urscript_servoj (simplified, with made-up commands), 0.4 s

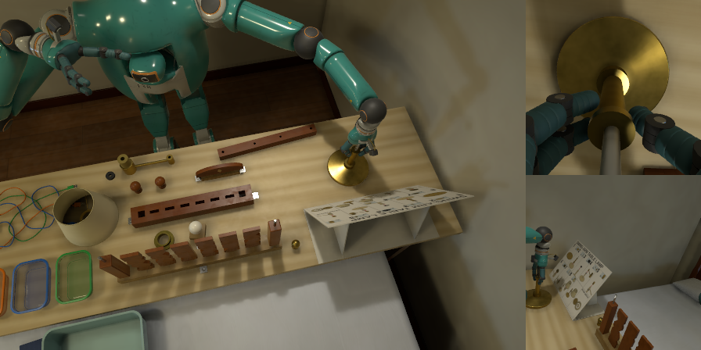R joints 74 55 -1 136 73 -67 109, 389 -53 546, 57 82 -7, 79 -53 32, 126, tips 0 -75 146, 12 74 147, -12 74 147. L joints 70 73 -52 42 -94 90 -101, 513 606 123, 0 0 -100, 7 -100 0, 21, tips 0 19 146, 12 -18 147, -12 -18 147. Torso joints 469. Base. Camera 1039 175 1217, -42 9 -90, 21 98 0
right: servoj([1.2841, 0.9620, -0.0254, 2.3809, 1.2798, -1.1692, 1.8963])
right: rq_move(0)
right: set_thumb([0.000, -0.075, 0.146])
right: set_index([0.012, 0.074, 0.147])
right: set_middle([-0.012, 0.074, 0.147])
left: servoj([1.2266, 1.2763, -0.9023, 0.7409, -1.6397, 1.5701, -1.7688])
left: rq_move(213)
left: set_thumb([0.000, 0.019, 0.146])
left: set_index([0.012, -0.018, 0.147])
left: set_middle([-0.012, -0.018, 0.147])
set_torso([0.469])
set_base([0.000, 0.000, 0.0000])

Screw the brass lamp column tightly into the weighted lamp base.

left: servoj([1.2232, 1.2748, -0.8934, 0.7401, -1.6447, 1.5668, -0.8008])
left: set_thumb([0.000, 0.020, 0.146])
left: set_index([0.012, -0.019, 0.147])
